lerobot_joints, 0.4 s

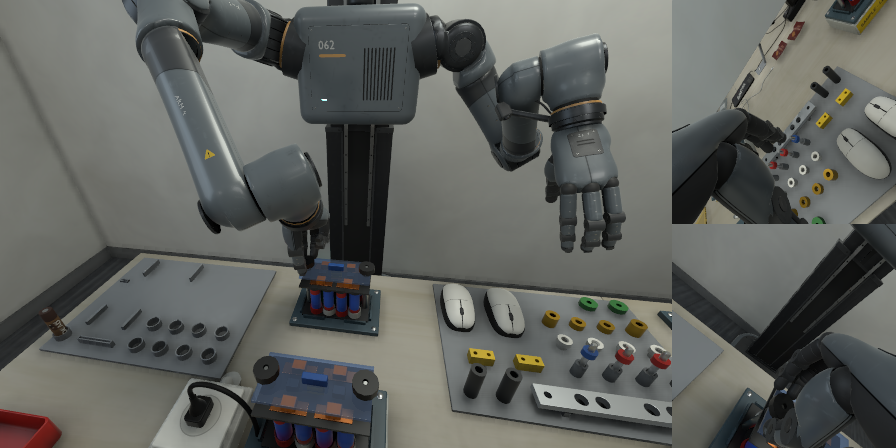R joints 99 34 -126 73 -31 79 31, 468 -71 858, 0 0 -100, -100 2 0, 32, tips 17 23 124, 26 71 125, 6 71 125, -13 40 67. L joints -2 38 2 139 26 -103 10, 438 347 945, -13 27 -96, -98 11 16, 96, tips 17 13 122, 29 -106 123, 6 -107 125, -18 -107 121. Torso joints 634. Base. Camera 885 38 1190, -85 -10 -52, -11 99 -2
{"right_j1.pos": 98.9, "right_j2.pos": 34.0, "right_j3.pos": -126.0, "right_j4.pos": 73.4, "right_j5.pos": -31.3, "right_j6.pos": 79.3, "right_j7.pos": 30.6, "right_grip.pos": 33, "right_thumb_x.pos": 16.7, "right_thumb_y.pos": 22.9, "right_thumb_z.pos": 123.7, "right_index_x.pos": 25.7, "right_index_y.pos": 70.8, "right_index_z.pos": 124.9, "right_middle_x.pos": 5.6, "right_middle_y.pos": 71.2, "right_middle_z.pos": 125.2, "right_ring_x.pos": -13.1, "right_ring_y.pos": 40.4, "right_ring_z.pos": 66.8, "left_j1.pos": -2.2, "left_j2.pos": 37.8, "left_j3.pos": 2.1, "left_j4.pos": 138.8, "left_j5.pos": 25.6, "left_j6.pos": -103.3, "left_j7.pos": 10.3, "left_grip.pos": 100, "left_thumb_x.pos": 16.9, "left_thumb_y.pos": 12.7, "left_thumb_z.pos": 122.0, "left_index_x.pos": 29.1, "left_index_y.pos": -106.0, "left_index_z.pos": 123.5, "left_middle_x.pos": 5.6, "left_middle_y.pos": -106.9, "left_middle_z.pos": 124.6, "left_ring_x.pos": -18.0, "left_ring_y.pos": -107.0, "left_ring_z.pos": 121.0, "t1.pos": 634.4, "forward.pos": 0.0, "left.pos": 0.0, "turn_left.pos": 0.0}

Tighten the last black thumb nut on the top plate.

{"right_j1.pos": 105.6, "right_j2.pos": 23.8, "right_j3.pos": -126.6, "right_j4.pos": 74.5, "right_j5.pos": -51.6, "right_j6.pos": 86.1, "right_j7.pos": -1.6, "right_grip.pos": 33, "right_thumb_x.pos": 16.4, "right_thumb_y.pos": 22.7, "right_thumb_z.pos": 123.7, "right_index_x.pos": 26.1, "right_index_y.pos": 71.4, "right_index_z.pos": 124.9, "right_middle_x.pos": 5.6, "right_middle_y.pos": 71.2, "right_middle_z.pos": 125.1, "right_ring_x.pos": -13.2, "right_ring_y.pos": 40.4, "right_ring_z.pos": 66.6, "left_j1.pos": -2.2, "left_j2.pos": 37.8, "left_j3.pos": 2.0, "left_j4.pos": 138.9, "left_j5.pos": 25.5, "left_j6.pos": -103.3, "left_j7.pos": 10.3, "left_grip.pos": 100, "left_thumb_x.pos": 16.9, "left_thumb_y.pos": 12.7, "left_thumb_z.pos": 122.0, "left_index_x.pos": 29.1, "left_index_y.pos": -106.0, "left_index_z.pos": 123.5, "left_middle_x.pos": 5.6, "left_middle_y.pos": -106.9, "left_middle_z.pos": 124.6, "left_ring_x.pos": -18.0, "left_ring_y.pos": -107.0, "left_ring_z.pos": 121.0, "t1.pos": 634.3, "forward.pos": 0.0, "left.pos": 0.0, "turn_left.pos": 0.0}
